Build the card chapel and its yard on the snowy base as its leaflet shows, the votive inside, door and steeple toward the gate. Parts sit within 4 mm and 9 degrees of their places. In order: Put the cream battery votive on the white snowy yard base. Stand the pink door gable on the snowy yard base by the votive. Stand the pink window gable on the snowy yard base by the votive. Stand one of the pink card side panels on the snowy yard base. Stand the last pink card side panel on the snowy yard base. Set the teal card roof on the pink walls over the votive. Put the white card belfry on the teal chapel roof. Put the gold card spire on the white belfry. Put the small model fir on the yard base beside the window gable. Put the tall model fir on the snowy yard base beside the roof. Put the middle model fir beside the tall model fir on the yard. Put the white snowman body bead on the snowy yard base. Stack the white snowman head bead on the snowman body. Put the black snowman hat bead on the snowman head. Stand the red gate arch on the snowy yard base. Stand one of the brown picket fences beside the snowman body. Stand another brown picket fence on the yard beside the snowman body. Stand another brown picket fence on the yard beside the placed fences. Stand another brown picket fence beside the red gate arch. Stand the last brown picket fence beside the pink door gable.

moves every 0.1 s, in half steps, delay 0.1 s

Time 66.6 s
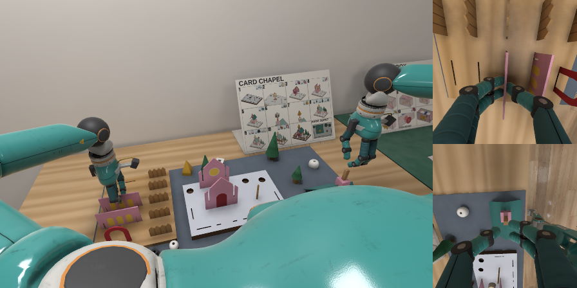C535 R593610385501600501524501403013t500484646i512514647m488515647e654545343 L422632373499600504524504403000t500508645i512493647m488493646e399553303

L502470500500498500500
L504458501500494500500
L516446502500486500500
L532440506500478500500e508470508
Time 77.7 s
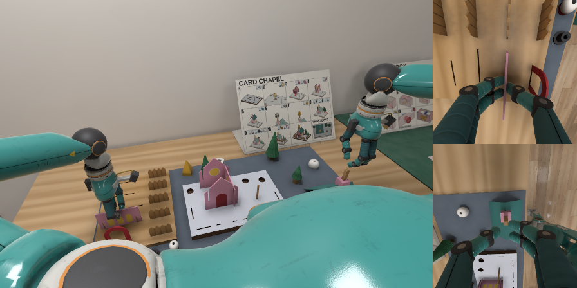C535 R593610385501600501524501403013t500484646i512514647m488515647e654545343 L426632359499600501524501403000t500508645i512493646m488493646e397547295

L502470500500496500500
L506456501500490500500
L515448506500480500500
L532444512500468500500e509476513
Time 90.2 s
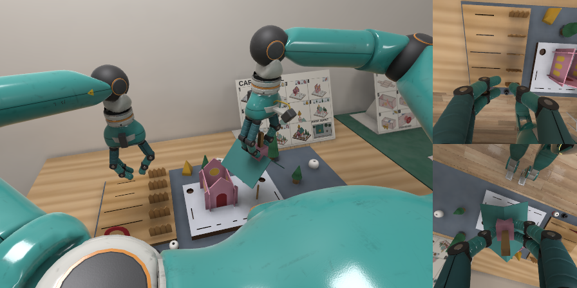C535 R521587371501600500418501443023t500480645i512520646m488520647e593537377 L443601367500600501597500524013t500515646i512486647m488486647e404534304

R417530527501532502500e424506498
R435544523501528502500
R454554518501524502500
R470560511501518502500
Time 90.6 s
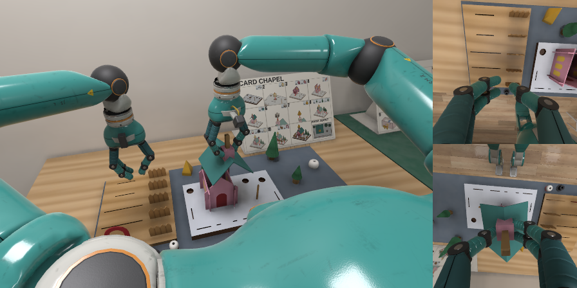C535 R502593376501600500406501466023t500480645i512520646m488520647e576539377 L443601367500600501597500524013t500515646i512486647m488486647e404534304

R484554504502512500500
R495542503502508500500
R498524501
R502510500
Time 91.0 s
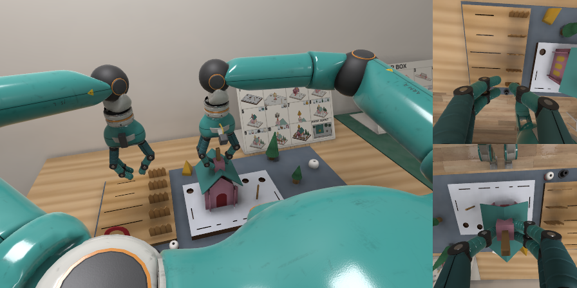C535 R498604378501600501403501476023t500480645i512520646m488520647e571545377 L443601367500600501597500524013t500515645i512486647m488486647e404534304

hold
R500500500500502500500
hold
hold
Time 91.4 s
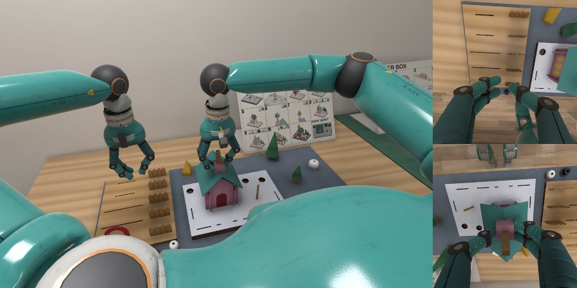C535 R498605378501600501403501477023t500480645i512520646m488520647e572546377 L443601367500600501597500524013t500515646i512486647m488486647e404534304

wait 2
R501502502501498502500
R503506505501496504500
R501506502
R500506500
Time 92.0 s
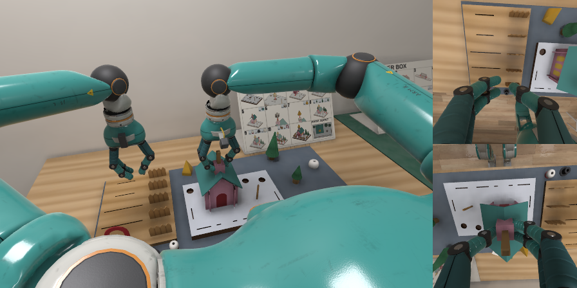C535 R498606378499600501403499475023t500480645i512520646m488520647e573546378 L443601367500600501597500524013t500515645i512486647m488486647e404534304

R500508500
R500510500
R500512500
R500512500
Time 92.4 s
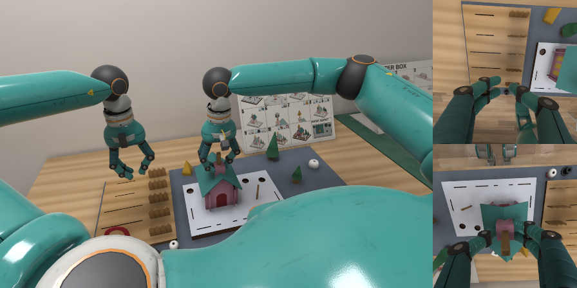C535 R498608378499600501403499475023t500480645i512520646m488520647e573547378 L443601367500600501597500524013t500515646i512486647m488486647e404534304

R500508500
hold
hold
Rt500511496i500491497m500490497
Rt500504499i500497499m500496499
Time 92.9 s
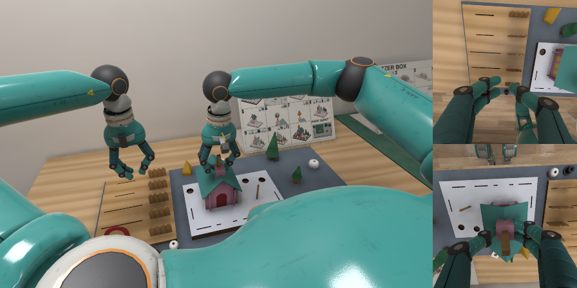C535 R498610378499600501403499475025t500479646i512521647m488521647e573548378 L443601367500600501597500524013t500515645i512486647m488486647e404534304

Rt500499500i500501500m500501500
Rt500498500i500502500m500502500
Rt500497500i500503500m500503500
Rt500496500i500504500m500504500
Rt500494500i500505500m500505500
Rt500496500i500503500
hold
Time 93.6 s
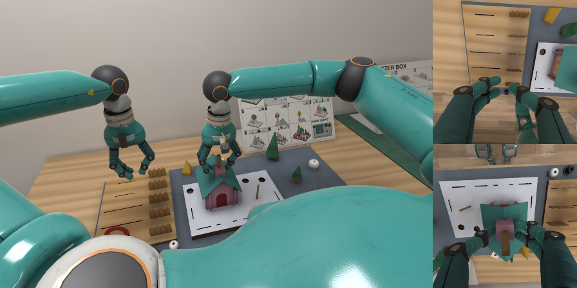C535 R498610378499600501403499475035t500474646i512526647m488525647e573548378 L443601367500600501597500524013t500515645i512486647m488486647e404534304

hold
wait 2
R500486500t500494500i500506500m500505500
R500468500
R500450498i500505500
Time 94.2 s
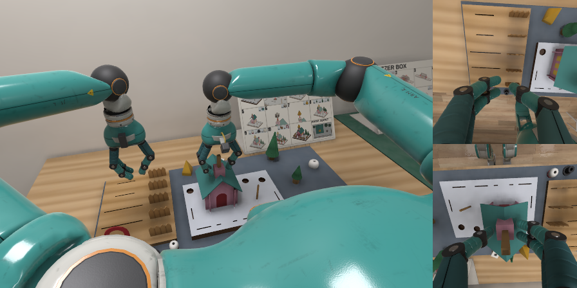C535 R498608378499600501403499475039t500472646i512527647m488528647e573548378 L443601367500600501597500524013t500515646i512486647m488486647e404534304

R500442498e499462494
R500444500500502500500
R500454502500504500500
R499472512500510500500
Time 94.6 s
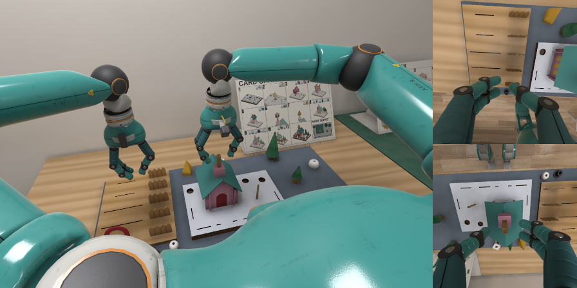C535 R498597378499600501403499476048t500467646i512532647m488532647e573541377 L443601367500600501597500524013t500515645i512486647m488486647e404534304

R500492525498518500500
R501514539496532499500
R502530550496544499500
R500540558496556501500
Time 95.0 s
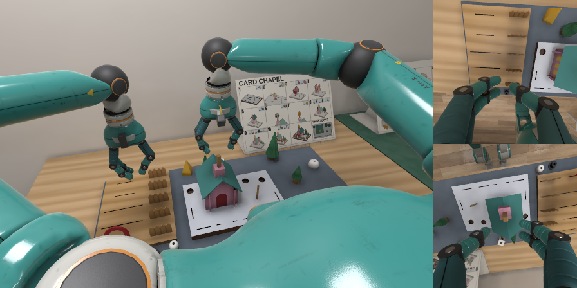C535 R498594383499600500400499490048t500467646i512532647m488532647e572540377 L443601367500600501597500524013t500515645i512486647m488486647e404534304

R500544560496566501500
R500542558494570501500
R501538556495570503500e494520501
R501538554495568503500e496516499
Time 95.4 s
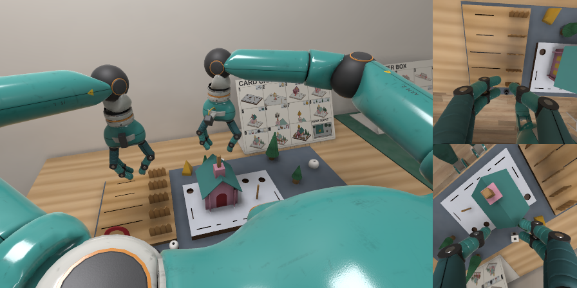C535 R498603396498600496407500537048t500467646i512532647m488532647e571546377 L443601367500600501597500524013t500515646i512486647m488486647e404534304

R502536552495568505500
R502540550497570505500
R502538552499570506500
R502542550499568506500
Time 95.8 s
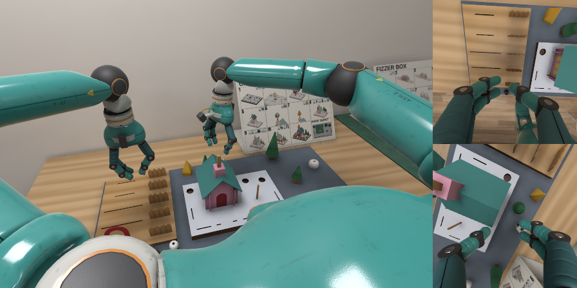C535 R499612408492600495439500579048t500467646i512532647m488532647e569551377 L443601367500600501597500524013t500515646i512486647m488486647e404534304

R503546548499568506500
R501552548499568506500
R501556546499566506500e490528498
R502558533501556506500e494526499
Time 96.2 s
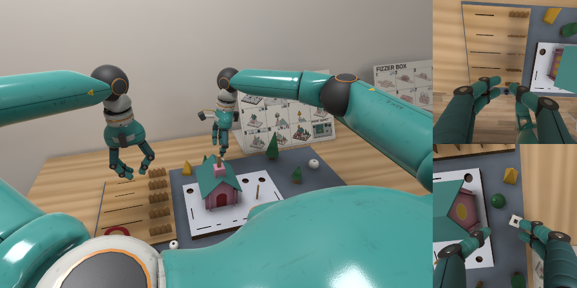C535 R499622419486599499488500599048t500467646i512532647m488532647e568558377 L443601367500600501597500524013t500515646i512486647m488486647e404534304

R501554523501544504500
R499542512501530502500
R499530504501518502500
R500514502502508500500
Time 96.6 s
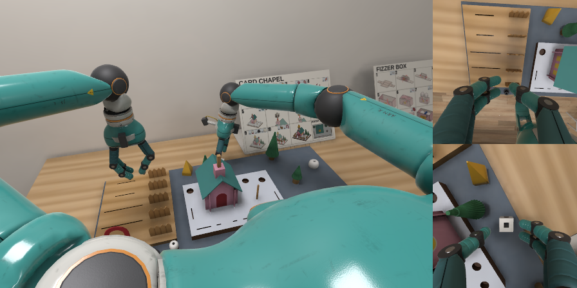C535 R499634424484599503522500598048t500467646i512532647m488532647e566564377 L443601367500600501597500524013t500515645i512486647m488486647e404533304

hold
hold
hold
hold
R501508502t500503499i500498499m500498499
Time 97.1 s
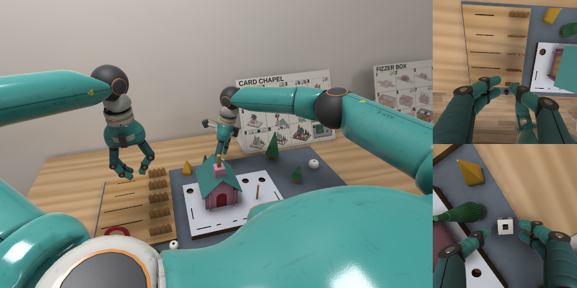C535 R499636424484599505526500597048t500467646i512532647m488532647e566565377 L443601367500600501597500524013t500515646i512486647m488486647e404533304

R501516504498500500500t500508498i500495499m500494498
R500520502t500503499i500498499m500497499
R498520500t500507499i500494499m500494499
R500520500t500498501i500500501m500501501
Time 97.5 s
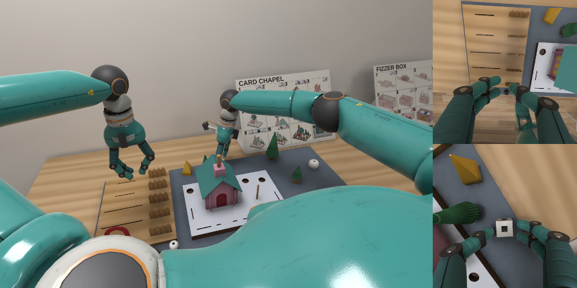C535 R499639425484599504526500597040t500472644i512529646m488528646e565567376 L443601367500600501597500524013t500515646i512486647m488486647e404533304

R500520500
R500516500
R500512500
hold
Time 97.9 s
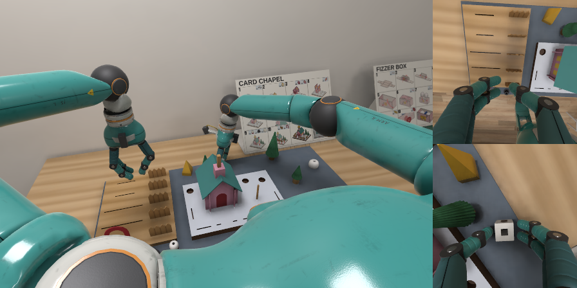C535 R499643425484599504526500597041t500470645i512529647m488529647e564569375 L443601367500600501597500524013t500515646i512486647m488486647e404533304

hold
hold
Rt500505500i500495500m500495500
hold
Rt500505500i500495500m500495500
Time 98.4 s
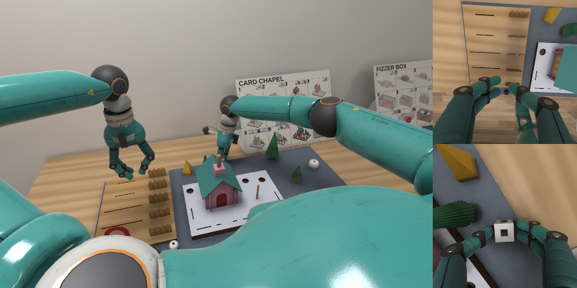C535 R499643425484599504526500597038t500472645i512527647m488527647e563570375 L443601367500600501597500524013t500515646i512486647m488486647e404533304

Rt500505500i500495500m500495500
Rt500505500i500495500m500495500
Rt500505500i500495500m500495500
Rt500501500i500499500m500499500
Rt500506498i500495498m500495498
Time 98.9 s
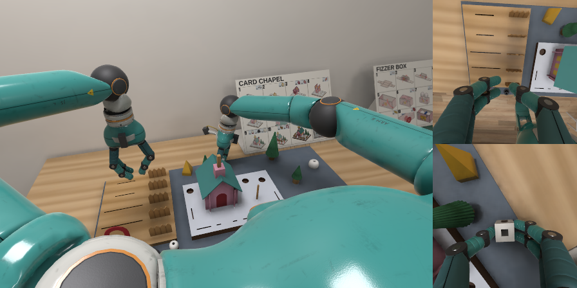C535 R499643425484599504526500597027t500477646i512522647m488522647e564570375 L443601367500600501597500524013t500515646i512486647m488486647e404533304

Rt500512496i500491497m500491497
Rt500516494i500488496m500488496
hold
Rt500515494i500488496m500488496
R500492500
R500478500500498500500
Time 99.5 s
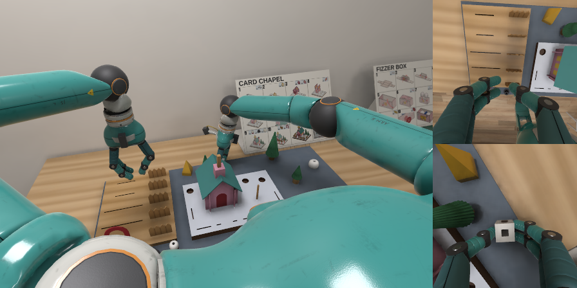C535 R499643425484599504526500597025t500479645i512521647m488521646e564570375 L443601367500600501597500524013t500515646i512486647m488486647e404533304

R500458500500496500500
R499438498500492500500
R499420498500488500500e513452507
R501408494498486500500e513444505
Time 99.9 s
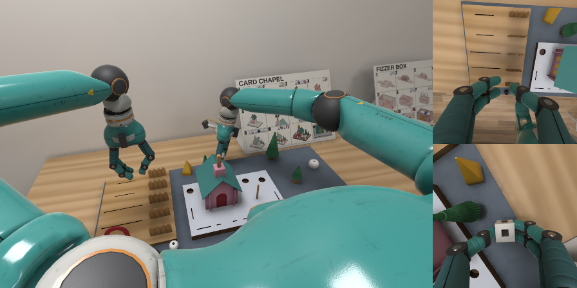C535 R499634425484599504523500597025t500479645i512521647m488521646e565565376 L443601367500600501597500524013t500515646i512486647m488486647e404533304

R502404484498482500500e517444504
R499404469500480500500e524446504
R499414452500480500500e531450501
R499424438500478500500e534454502
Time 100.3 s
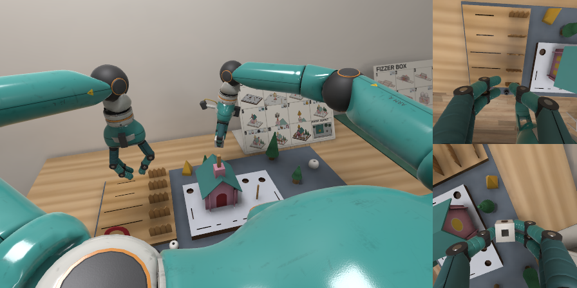C535 R499614421483599502510500600025t500479645i512521647m488521646e570553378 L443601367500600501597500524013t500515646i512486647m488486647e404534304

R500436426498478500500e535460500
R500448416498478500500e533466500
R499452411500480500500e530468497
R500460409498480500500e524472496
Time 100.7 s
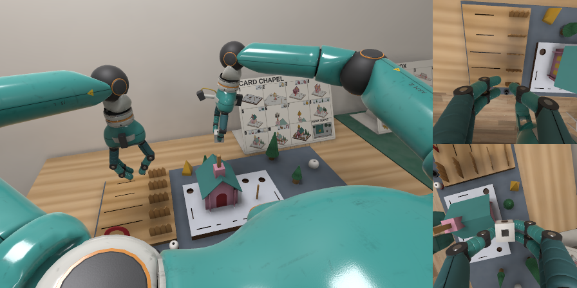C535 R499599405483599499493500600025t500479645i512521647m488521646e577543378 L443601367500600501597500524013t500515646i512486647m488486647e404534304

R499464413498482500500
R499468421498486500500
R499476436498490500500
R500486451498492500500
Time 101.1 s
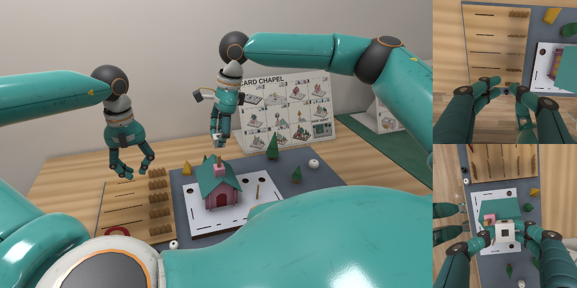C535 R499591386484599497480499598025t500479645i512521647m488521646e581538377 L443601367500600501597500524013t500515645i512486647m488486647e404533304

R500498465
R498510481
R500514492500498502500
R500508498
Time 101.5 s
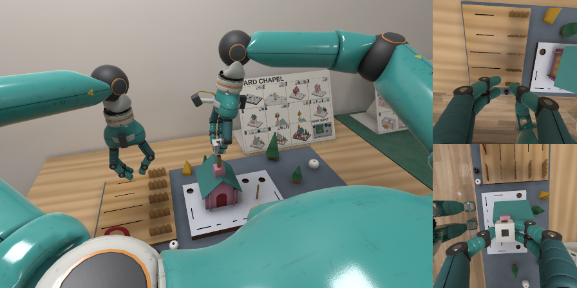C535 R499590378484599496477500597025t500479645i512521647m488521646e582537377 L443601367500600501597500524013t500515645i512486647m488486647e404533304

hold
hold
hold
hold
hold
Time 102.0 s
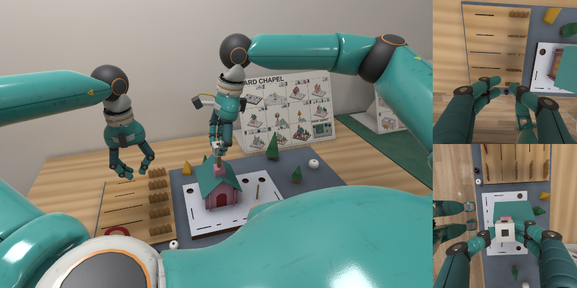C535 R499591378483598496476500597025t500479645i512521647m488521646e582537377 L443601367500600501597500524013t500515645i512486647m488486647e404533304

hold
R500502502500500498500
R499506504503502497500
R500506502
R500506500
R500508500
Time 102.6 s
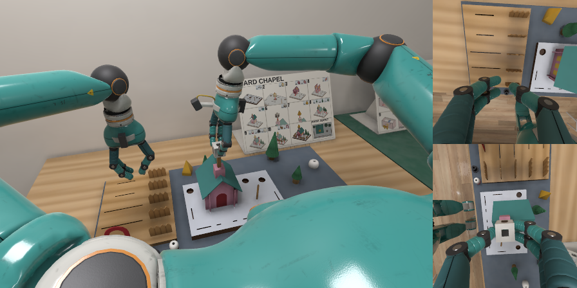C535 R499592378484599497477499597025t500479645i512521647m488521646e582537377 L443601367500600501597500524013t500515645i512486647m488486647e404533304

R500508500
R500510500
R500514500
R500516500
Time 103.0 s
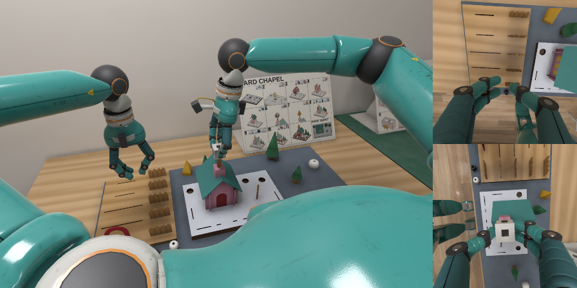C535 R499593378484599497477499597025t500479645i512521647m488521646e582538377 L443601367500600501597500524013t500515646i512486647m488486647e404533304

R500516500
R498522500
R498530500e500508502
R500526502
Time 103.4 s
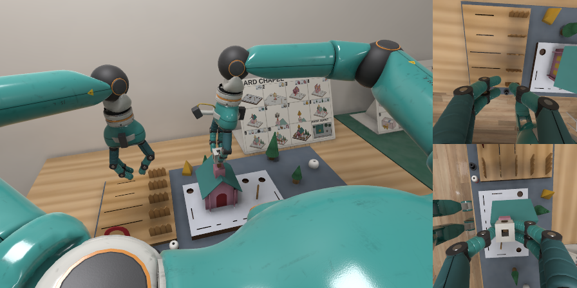C535 R499598378484599497477499597025t500479645i512521647m488521646e582540378 L443601367500600501597500524013t500515646i512486647m488486647e404533304

R501518502
R500512500
R500510500
hold
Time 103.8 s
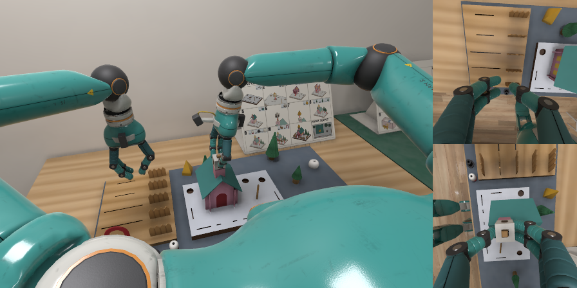C535 R499602378484599497477499597025t500479645i512521647m488521646e582542378 L443601367500600501597500524013t500515646i512486647m488486647e404533304

hold
hold
Rt500507498i500494498m500494498 L502492507500496500500t500508500i500492500m500492500
Rt500500501i500499500m500499500 L508488516500490500500t500516500i500484500m500484500
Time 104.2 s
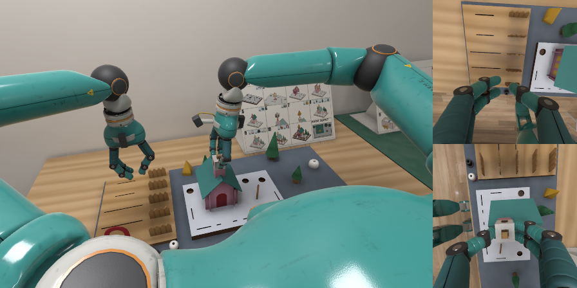C535 R499603378484599497477499597025t500479645i512521646m488521646e582542378 L443601367500600501597500524013t500515645i512486647m488486647e404533304

Rt500499500i500502500m500502500 L517498531500484500500t500519500i500481500m500481500
Rt500498500i500503500m500503500 L523516547500476500500t500513500
R500502500t500497499i500504500m500504500 L530532563500460500500
R500498500t500495500i500505500m500505500 L537540577500448500500
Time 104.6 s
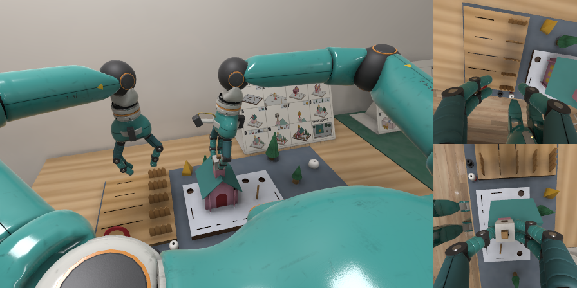C535 R499603378484599497477499597029t500477646i512523647m488523647e582542378 L447601374500600501594500535047t500533646i512469647m488469647e407534311

R500484500 L540544582500440502500e557518578
R502470500t500497500i500502500m500502500 L541544584500434502500e564520575
R506464501 L543544585502430500500e567526572
R512468503t500499500 L542546582502432500500
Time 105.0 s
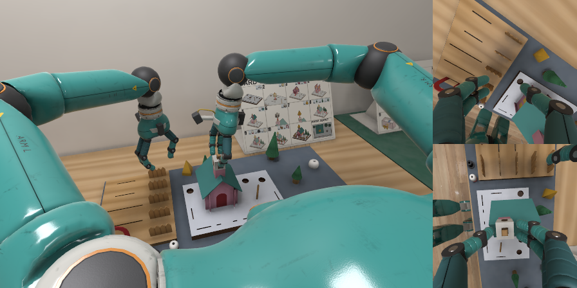C535 R499599378484599497477499597038t500473645i512527647m488527647e582540378 L455610392499600500569501573052t500535646i512466647m488466647e419538328

R526484511500500498500 L540544582502436500500
R547502518 L538542579502444500500
R568520525499500496500 L533540566502456500500
R583528531499500494500 L526534552502468500500
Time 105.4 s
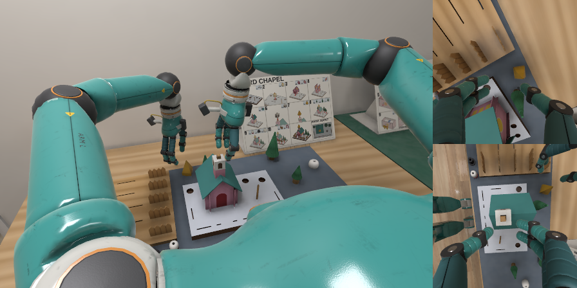C535 R505596380485599498477499597038t500472645i512527647m488527647e587539378 L464620410500600500527500596052t500535646i512466647m488466647e436547342

R591534533502500492500e574508493 L515530532502480500500
R593534533502500492500e575508490 L506524516502488500500
R593534533502500492500e571510487 L501514504
R595538534500500492500 L500506500
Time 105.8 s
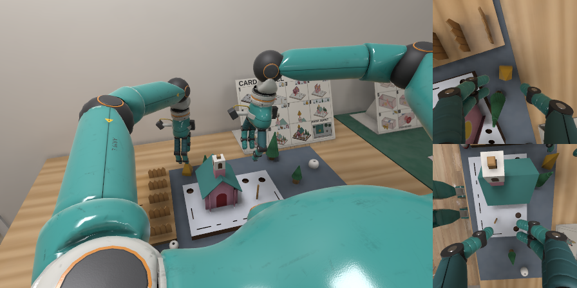C535 R524602387490599499477499597038t500472645i512527647m488527647e603542377 L468626418500600500509500600052t500535646i512466647m488466647e447554347

R594534536500500492500
R594534536502500492500
R593534533502500492500
R587532532502500492500 L500500500
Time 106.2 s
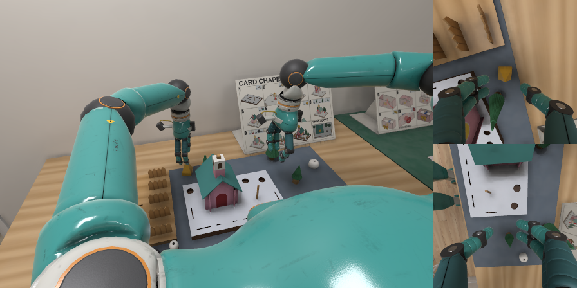C535 R545610395496600499477500597038t500472645i512527647m488527647e618545373 L468627418500600500509500600052t500535646i512466647m488466647e447554347

R574530526501500494500e540504481
R558528523501500496500e530502485
R537526515
R519524507500500498500
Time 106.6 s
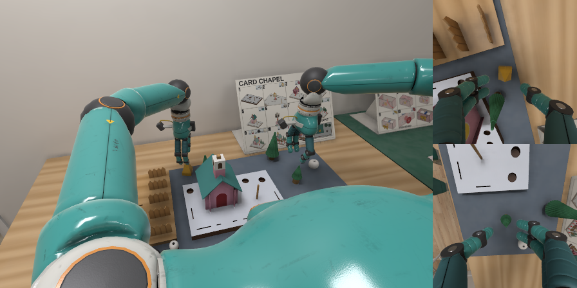C535 R562617401500600500476500597038t500472645i512527647m488527647e628546369 L468627418500600500509500600052t500535646i512466647m488466647e447554347

R508512502
R502504500
hold
hold
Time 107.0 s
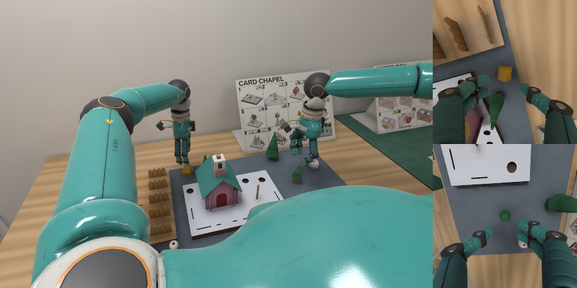C535 R565620402501600500476500597038t500472645i512527647m488527647e629548368 L468627418500600501509499600052t500535646i512466647m488466647e447554347

hold
L500508500500500502500t500498499i500502499m500502499
L498516500t500493499i500506499m500506499
L500522500t500497500i500502500m500502500
L500522500t500492499i500506499m500506499
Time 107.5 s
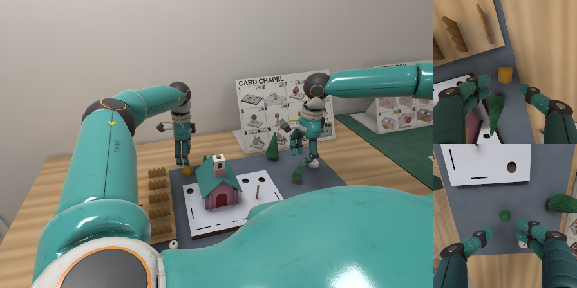C535 R565620402501600500476500597038t500472645i512527647m488527647e629548368 L467629418499600500509500600045t500531645i512469646m488469646e447555347

L500526500t500502500i500500501m500500501
L500532500i500499500
L500540500t500504501
L500544500i500499500m500499500
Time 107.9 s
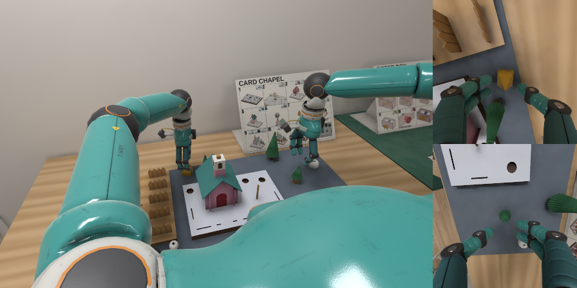C535 R565620402501600500476500597038t500472645i512527647m488527647e629548368 L468636418499600500509500600044t500531645i512469647m488470647e448559348

L500538500
L500524502
L500516500
L500512500
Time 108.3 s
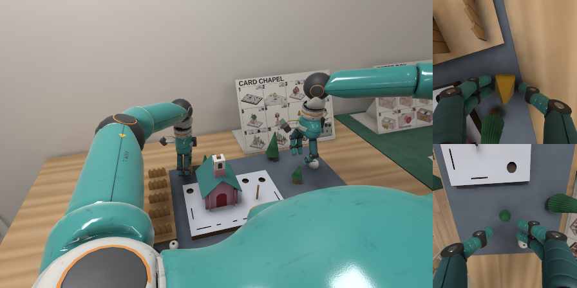C535 R565620402501600500476500597038t500472645i512527647m488527647e629548368 L468643418499600500509500600046t500532646i512469647m488469647e450564348

L500506500
hold
hold
Lt500495500i500504500m500504500
Li500505500m500505500
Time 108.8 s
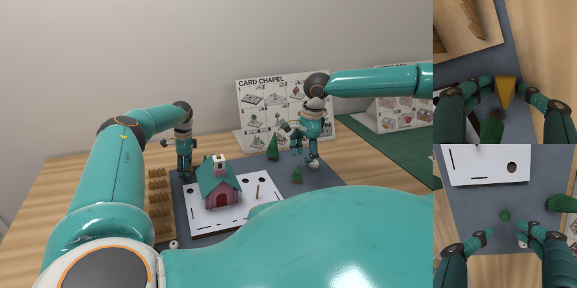C535 R565620402501600500476500597038t500472645i512527647m488527647e629548368 L468644418499600500509500600046t500532646i512469647m488469647e450565348

Lt500495500i500505500m500505500
Lt500495500i500505500m500505500
Lt500495500i500505500m500505500
Lt500495500i500505500m500505500
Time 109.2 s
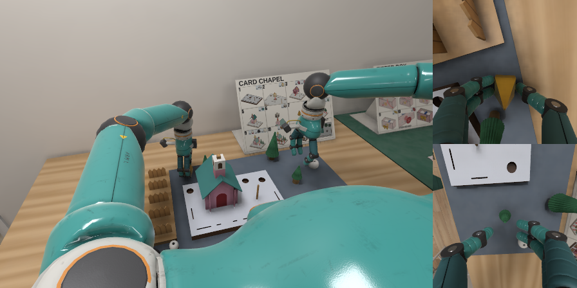C535 R565620402501600500476500597038t500472645i512527647m488527647e629548368 L468644418499600500509500600034t500526646i512475647m488475647e450565348

Lt500499500i500505500m500502500
Lt500494498i500504499m500504499
Lt500488496i500508497m500508497
Lt500483494i500511496m500512496
hold
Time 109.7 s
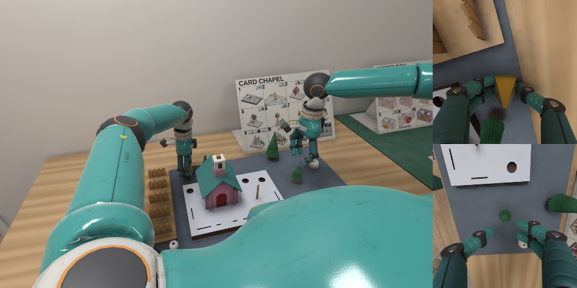C535 R565620402501600500476500597038t500472645i512527647m488527647e629548368 L468644418499600500509500600030t500524646i512477647m488477647e450565348

Li500512497m500512497
L500498500
L500486500
L500468500500498500500
L502444499500496500500
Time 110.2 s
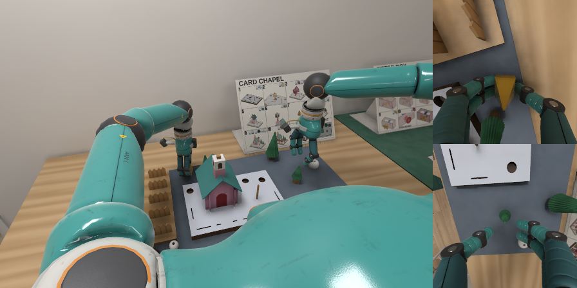C535 R565620402501600500476500597038t500472645i512527647m488527647e629548368 L468643418499600500509500600028t500523645i512477647m488477647e450564348

L505426495500494500500
L509412488500490500500
L516408477498488500500
L525408467498488500500
